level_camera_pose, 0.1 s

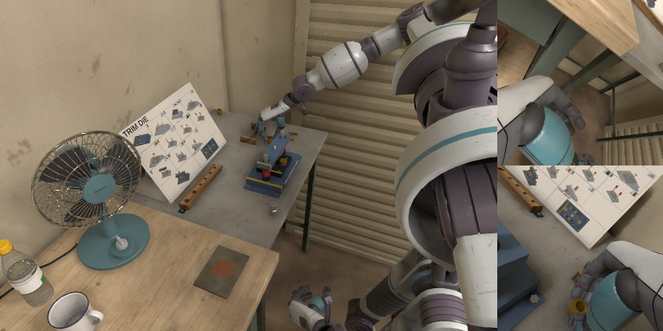R 63 802 1216, -5 100 0, -100 -5 9, 21, tips 22 37 153, 34 78 154, 9 78 154. L 167 917 547, 47 39 79, 84 -49 -25, 40, tips 21 -27 153, 30 -88 155, 6 -88 154. Base. Camera 1695, -2 62 78, 100 4 0
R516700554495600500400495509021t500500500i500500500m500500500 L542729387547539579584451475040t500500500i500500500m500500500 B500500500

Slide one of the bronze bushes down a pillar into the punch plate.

R516698554495600500400495509006t501517496i499491497m499492497 Lt499500500
